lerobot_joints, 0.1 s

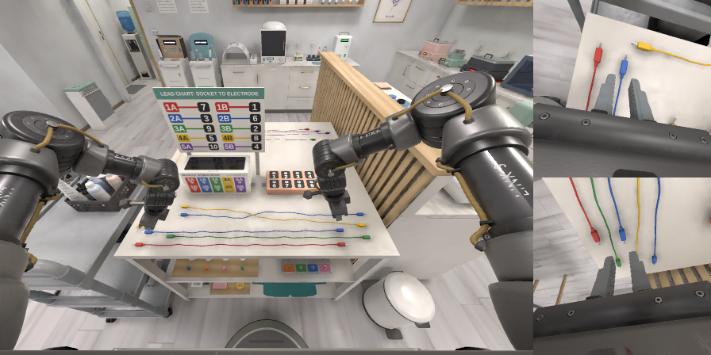R joints 104 14 -134 103 -68 3 -97, 499 -263 129, 1 -35 -94, 100 2 0, 21. L joints 97 29 -141 97 -72 -12 69, 489 450 82, -1 54 -84, 100 1 0, 21. Torso joints 854. Base. Head 0 45. Camera 131 -2 693, 71 0 -71, 0 -100 0
{"right_j1.pos": 104.2, "right_j2.pos": 13.7, "right_j3.pos": -134.2, "right_j4.pos": 103.1, "right_j5.pos": -68.3, "right_j6.pos": 2.9, "right_j7.pos": -97.1, "right_grip.pos": 19, "left_j1.pos": 96.8, "left_j2.pos": 29.1, "left_j3.pos": -141.4, "left_j4.pos": 96.6, "left_j5.pos": -72.1, "left_j6.pos": -12.1, "left_j7.pos": 69.0, "left_grip.pos": 19, "t1.pos": 854.4, "forward.pos": 0.0, "left.pos": 0.0, "turn_left.pos": 0.0, "pan.pos": 0.0, "tilt.pos": 45.1}

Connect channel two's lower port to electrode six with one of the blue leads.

{"right_j1.pos": 99.4, "right_j2.pos": 6.8, "right_j3.pos": -137.5, "right_j4.pos": 97.7, "right_j5.pos": -71.7, "right_j6.pos": 1.7, "right_j7.pos": -94.4, "right_grip.pos": 20, "left_j1.pos": 95.3, "left_j2.pos": 30.0, "left_j3.pos": -139.7, "left_j4.pos": 95.6, "left_j5.pos": -72.9, "left_j6.pos": -13.3, "left_j7.pos": 67.9, "left_grip.pos": 19, "t1.pos": 854.3, "forward.pos": 0.0, "left.pos": 0.0, "turn_left.pos": 0.0, "pan.pos": 0.1, "tilt.pos": 45.1}
